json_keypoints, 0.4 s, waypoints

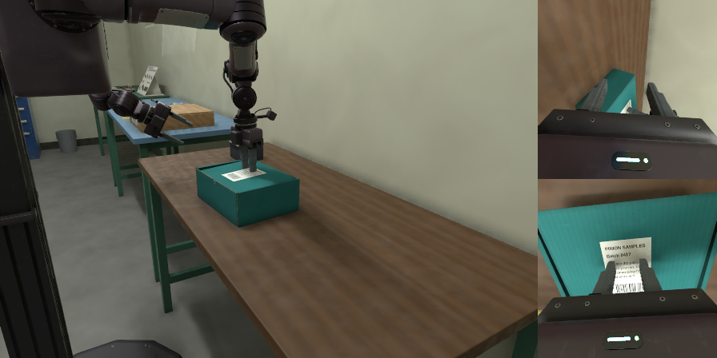R 499 4 119, 6 0 -100, 8 -100 0, 36. L 384 262 186, 83 -23 -50, 48 -14 86, 60. Base. Camera 32 -950 446, 46 82 -33, 87 -49 0
{"right": {"points": [492.7, 4.0, 238.7, 497.1, 31.9, 118.8, 501.4, -24.1, 119.0]}, "left": {"points": [283.8, 290.3, 246.3, 403.1, 256.9, 220.7, 364.3, 267.9, 151.3]}, "base": [0.0, 0.0, 0.000]}

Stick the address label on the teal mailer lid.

{"right": {"points": [499.7, 4.9, 226.7, 504.4, 32.4, 106.7, 508.5, -23.6, 107.1]}, "left": {"points": [283.3, 290.7, 245.4, 402.8, 256.9, 220.7, 364.5, 267.9, 151.0]}, "base": [0.1, -0.2, 0.000]}
